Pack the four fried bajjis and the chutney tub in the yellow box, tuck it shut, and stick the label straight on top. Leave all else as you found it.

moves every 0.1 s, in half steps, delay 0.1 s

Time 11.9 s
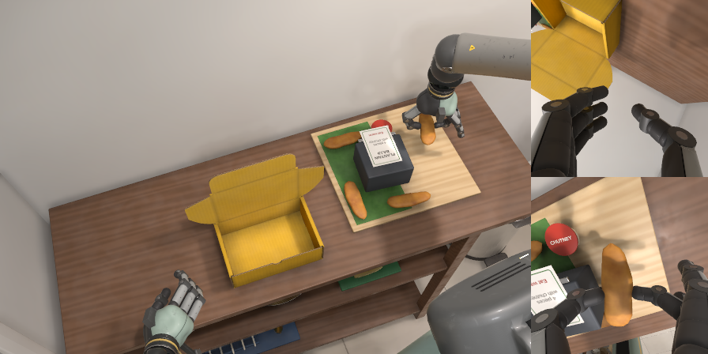C559 R587776447500600500600500492030t500473629i523580644m500521630r477580644e630667398 L441751337496550586415544471031t500525645i523477646m500477646r477477646e448708199

R464500417500592502500
R465500419498594502500
R464500415498596500500
R464500411498598500500
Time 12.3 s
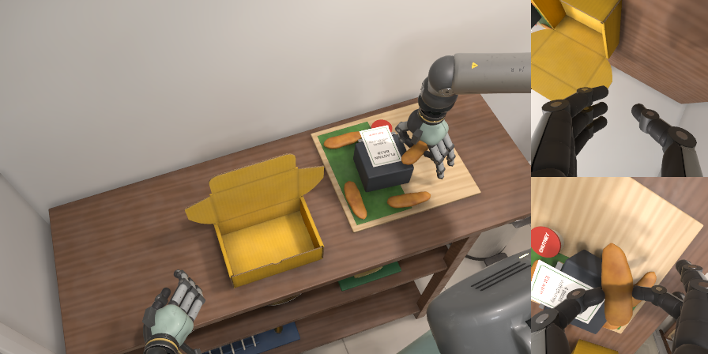C559 R579776429500600501570501429030t500474629i523578645m500522630r477578645e636668397 L441752337496550586415544470031t500525645i523477646m500477646r477477646e447708199

R462498409500600502500
R462498413500600502500
R460500413498598502500
R450502416498596502500
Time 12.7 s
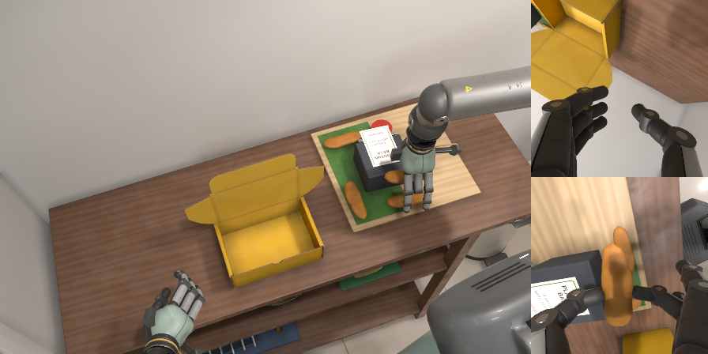C559 R570776410500600501504501400030t500474629i523578645m500522630r477578645e635668397 L441752337496550586415544470031t500525645i523477646m500477646r477477646e447708199

R428502418500594502500e429504516
R409502426498588502500
R386502440498572502500e383516515
R394502461498550502500e403544519
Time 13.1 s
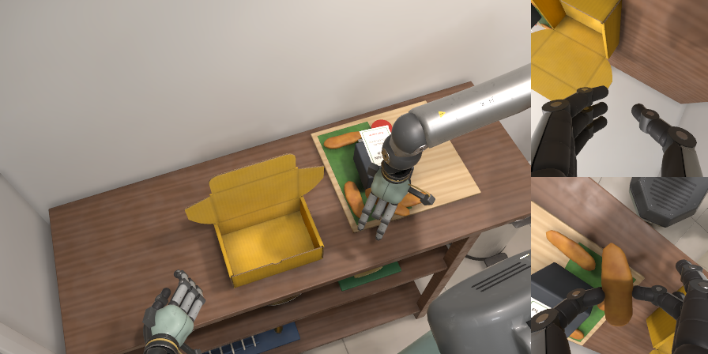C559 R553776394500600501441501419030t500474629i523578645m500522630r477578645e620669400 L441752337496550586415544470031t500525645i523477646m500477646r477477646e447708199

R442500481498524502500e451538512
Re492516505
hold
hold
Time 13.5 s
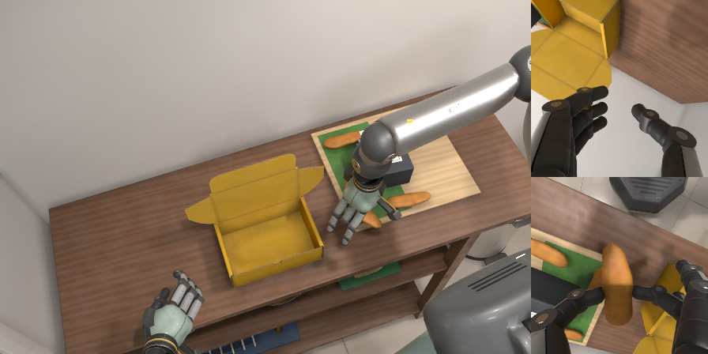C559 R542777390500600500429500430030t500474629i523578645m500522630r477578645e608674403 L441752337496550586415544471031t500525645i523477646m500477646r477477646e447708199

Rt500507497
R500500500
R500500502
R502500502
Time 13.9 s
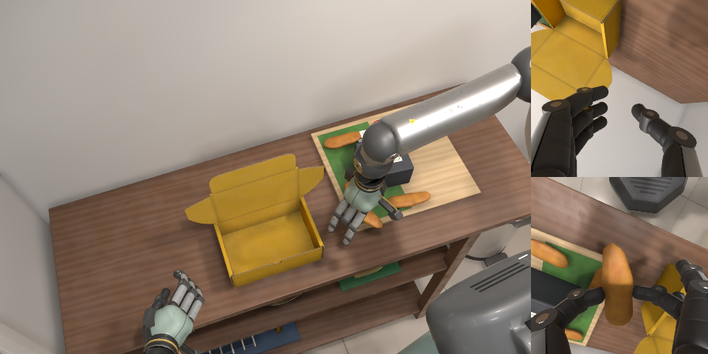C559 R542777390500600500429500430030t500474629i523578645m500522631r477578645e608675403 L441752337496550586415544470031t500525645i523477646m500477646r477477646e447708199

hold
hold
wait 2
R504498504
R511494509500502500500
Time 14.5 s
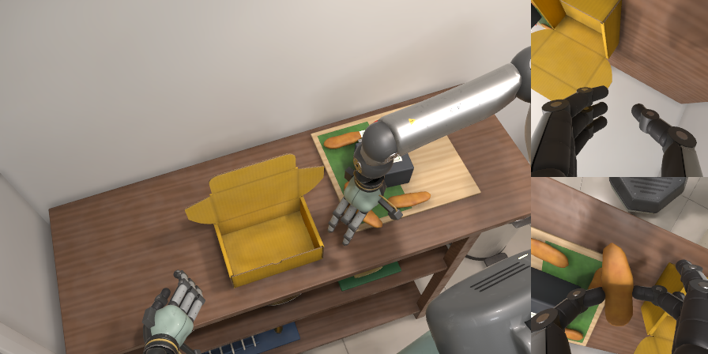C559 R542777391499600500429500430030t500474629i523578645m500522631r477578645e608675403 L441752337496550586415544471031t500525645i523477646m500477646r477477646e447708199

R520490518
R531486527500502502500e532484495
R540480539502504502500e543478492
R546476544502504502500e549478490
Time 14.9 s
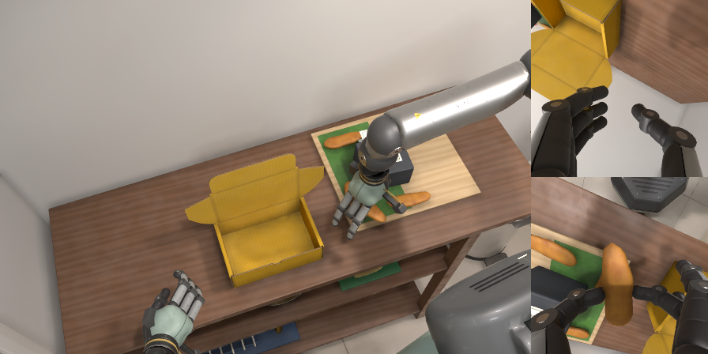C559 R545775395499600500428499430030t500474629i523578645m500522631r477578645e613673402 L441752337496550586415544471031t500525645i523477646m500477646r477477646e447708199

R554474547502504502500e557478487
R561468549502506502500e563474482
R567466548502508502500e566476478
R571464548502508502500e568476474
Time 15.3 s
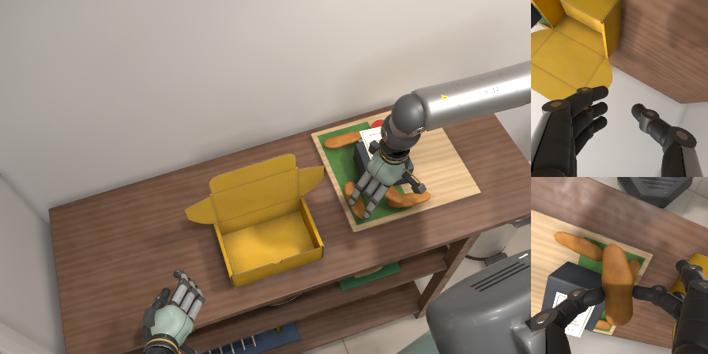C559 R556770405498600502426499433030t500474629i523578645m500522631r477578645e625668399 L441752337496550586415544471031t500525645i523477646m500477646r477477646e447708199

R574464546504508502500e570478470
R578464541504510502500e569480468
R579466535502510502500e569486466
R579468529504510504500e567488462
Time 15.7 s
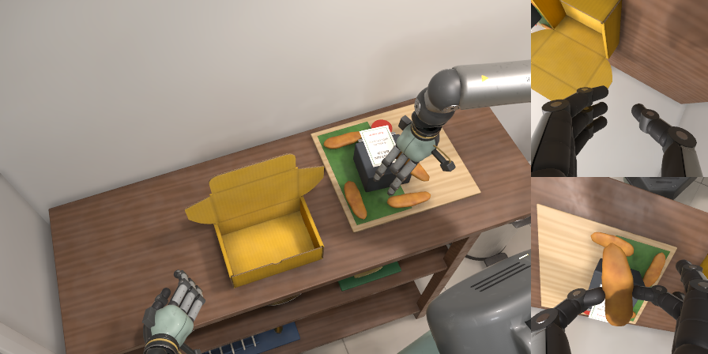C559 R572762415496600504422499438030t500474629i523578645m500522631r477578645e641663393 L441752337496550586415544471031t500525645i523477646m500477646r477477646e447708199

R578472521504510502500e563492460
R576474515504510502500e559496461
R571478510504510502500e557500461
R567484504504508502500e553504463
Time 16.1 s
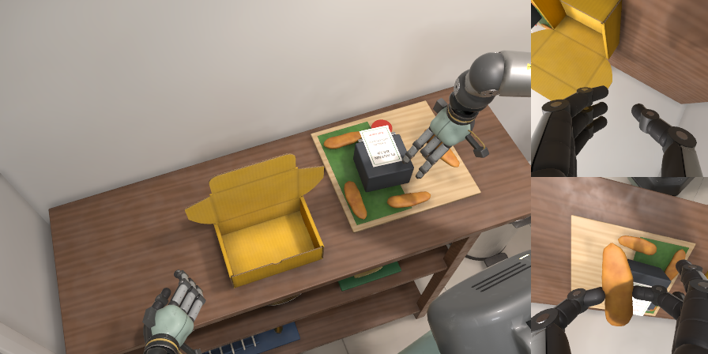C559 R588756420493600507417498444030t500474629i523578645m500522631r477578645e656662384 L441752337496550586415544471031t500525645i523477646m500477646r477477646e447709199

R560490497502506502500e547510466
R556494493502506502500e545512466
R549498490504506502500e541514468
R539500484e536514473
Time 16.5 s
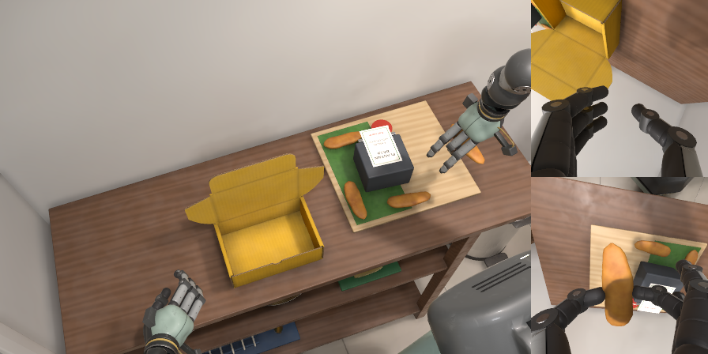C559 R601754420491599509415497448030t500474629i523578645m500522631r477578645e668665375 L441752337496550586415544471031t500525645i523477646m500477646r477477646e447709199

R533504483504502502500e530516475
R528508481e528518477
R522510480502500502500e524516480
R514512477502498502500t500506496m500493499e520514482
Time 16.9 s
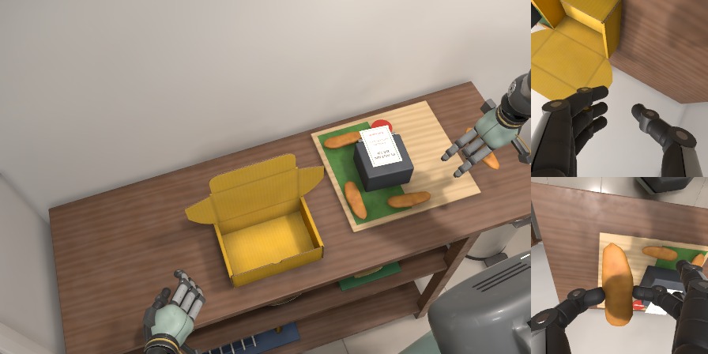C559 R608755417490599512414497450030t500474629i523578645m500522631r477578645e676669369 L441752337496550586415544471031t500525645i523477646m500477646r477477646e447708199

R508512477504498502500e517512484
R504516476504496502500
R499518472502494502500
R493518468502492502500m500491496
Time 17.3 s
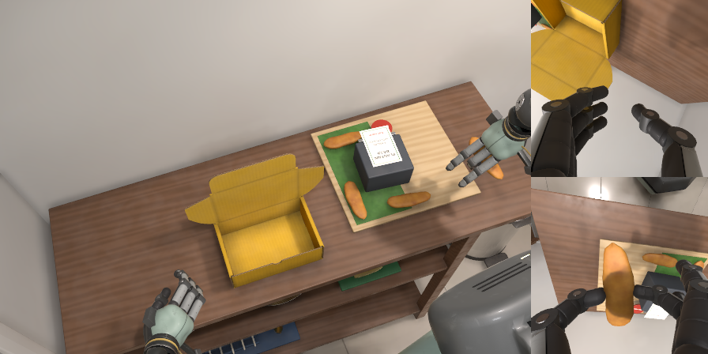C559 R610758412488598514415497448030t500475628i523578645m500523632r477578645e680672365 L441752337496550586415544471031t500525645i523477646m500477646r477477646e447708199

R487518469504490504500e514526495
R484516473502490504500e510534503
R486510481502492502500e505528508
R493504489e503516506
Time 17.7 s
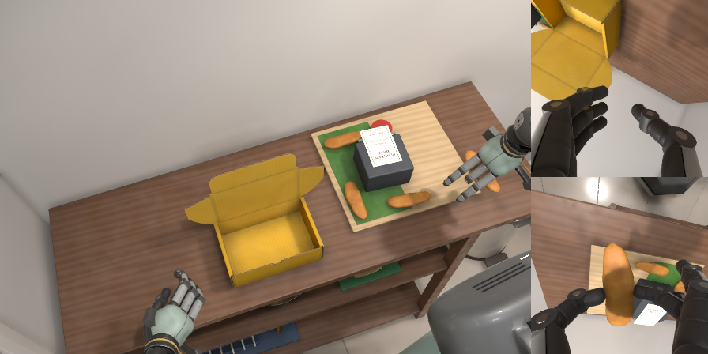C559 R607762406485598515419496442030t500475628i523578645m500523632r477578645e683677364 L441752337496550586415544471031t500525645i523477646m500477646r477477646e447708199

R497500494500498500500
hold
hold
hold
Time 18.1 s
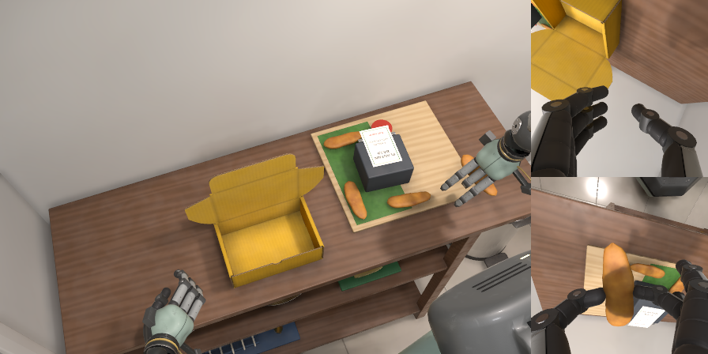C559 R605763404484598515420496440030t500475628i523578645m500523632r477578645e683679365 L441752337496550586415544471031t500525645i523477646m500477646r477477646e447708199

hold
hold
R504498498
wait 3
R481508488495504507500
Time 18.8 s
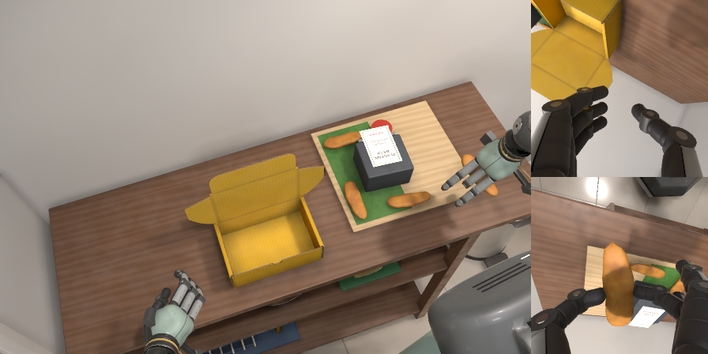C559 R606763404484598515420496440030t500475628i523578645m500523632r477578645e683679365 L441752337496550586415544470031t500525645i523477646m500477646r477477646e447708199

R458518476487506515500
R437526466482508522500
R422530459480510526500
R424526463484510520500
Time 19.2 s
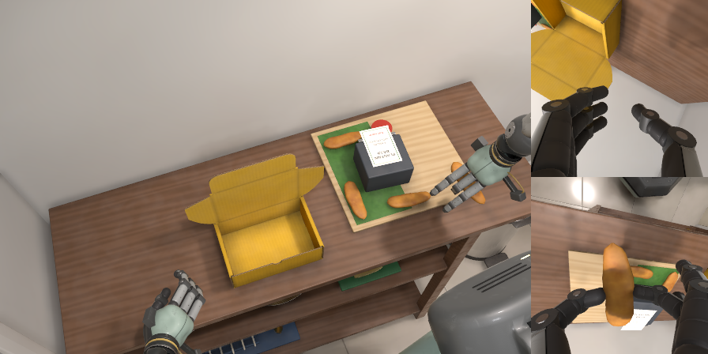C559 R597767400476597508419484444030t500475628i523578645m500523632r477578645e683686368 L441752337496550586415544470031t500525645i523477646m500477646r477477646e447708199

R435516472489508511500e465648553
R440512477491506507500e454632548
R444508481494504505500e448574545
R454504484498504500500e455524540
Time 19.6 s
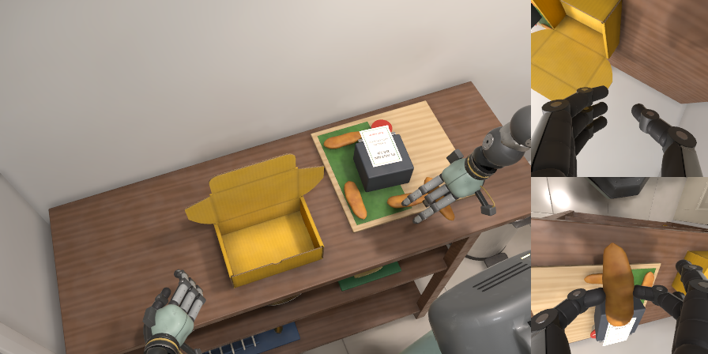C559 R582771393466594500418470452030t500475628i523578645m500523632r477578645e676711378 L441752337496550586415544470031t500525645i523477646m500477646r477477646e447708199

R463500489500502496500e459494540
R467500491500502496500e459488538
R469498493500502498500e463490531
R469498491500502498500e464488529
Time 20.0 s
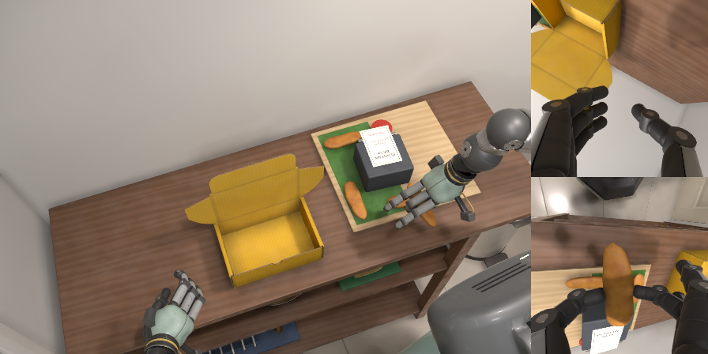C559 R572772391467595500416471454030t500475628i523578645m500523632r477578645e667713387 L441752337496550586415544470031t500525645i523477646m500477646r477477646e447708199

R469500491500502496500e459486532
R463500491500502496500e451488535
R438500485499504494500t500505498m500491495e420480549
R412500480499504490500e377470563
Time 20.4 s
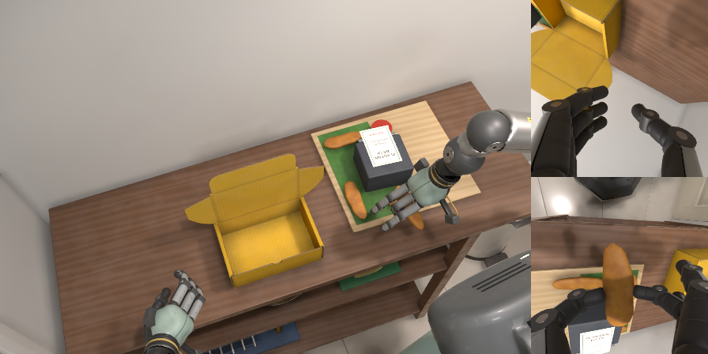C559 R565772389470595500415473455030t500475628i523578645m500523632r477578645e658711394 L441752337496550586415544470031t500525645i523477646m500477646r477477646e447708199

R390500478499506488500e347456562
R377504477499506486500e331436545
R371506477499506486500e321422524
R374506481499506486500e329416501
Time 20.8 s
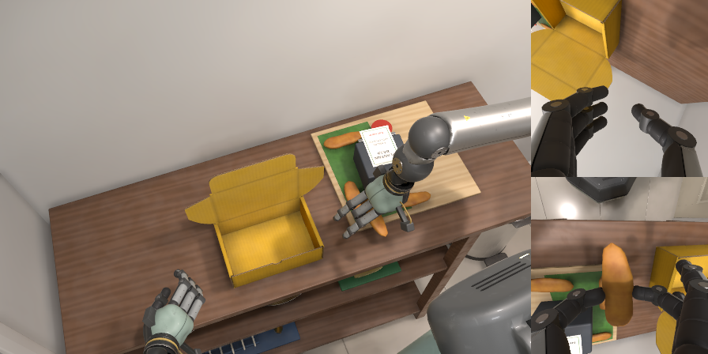C559 R542773385479598500411481459030t500474629i523578645m500522630r477578645e627701406 L441752337496550586415544470031t500525645i523477646m500477646r477477646e447708199

R374508487499506486500e331416479
R375512491499506486500e338426458
R375512495499506488500e343458446
R385512494499506488500e360482438
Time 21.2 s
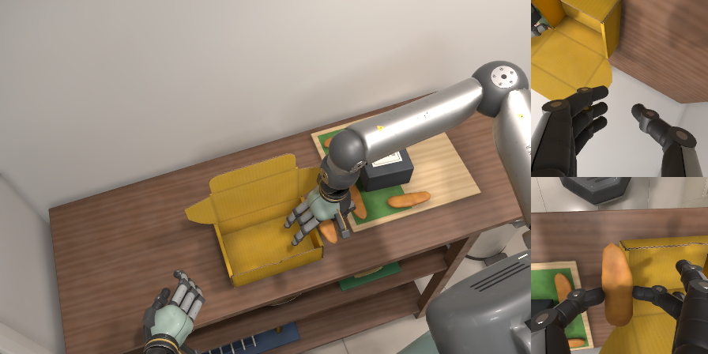C559 R515776383491600500407492464030t500474629i523578645m500522630r477578645e589683402 L441752337496550586415544470031t500525645i523477646m500477646r477477646e447708199

R405510494499504490500e382490436
R429506496501504494500m500492498e413500448
R460502498e451504468
R486500497500500500500e479504486
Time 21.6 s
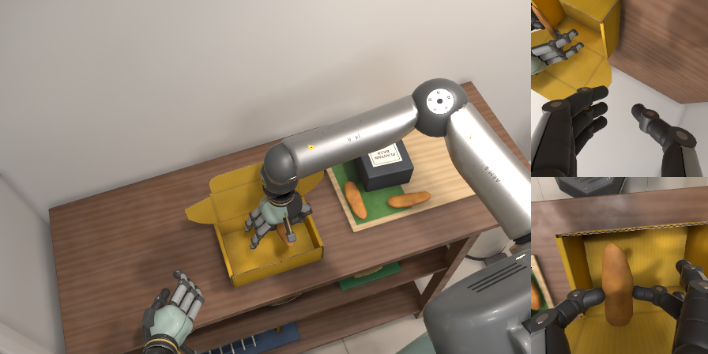C559 R494778383500600500405500468030t500474629i523578645m500522630r477578645e564680390 L440752337496550586415544470031t500525645i523477646m500477646r477477646e447708199

hold
hold
hold
R506518503
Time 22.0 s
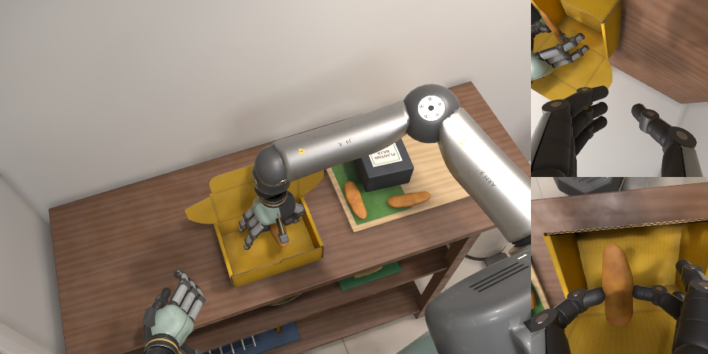C559 R491778383500600500405500468030t500474629i523578645m500522631r477578645e562680388 L441752337496550586415544471031t500525645i523477646m500477646r477477646e447708199

R511540507
R511562507500498500500
R506572501
R502566500
